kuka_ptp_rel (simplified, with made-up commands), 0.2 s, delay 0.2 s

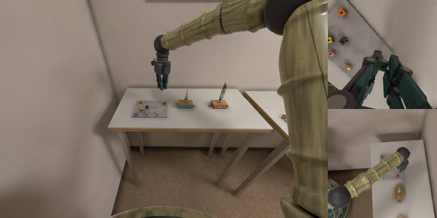R joints 132 8 42 80 -37 -68 10, 826 30 134, 0 1 -100, 54 -84 -1, 15. Torso joints 537. Camera 137 2 497, 78 2 -62, 3 -100 0

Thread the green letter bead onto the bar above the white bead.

PTP_REL {A1 2.65, A2 2.15, A3 -1.51, A4 0.62, A5 1.08, A6 -1.78, A7 4.82}
GRIP(9.6)
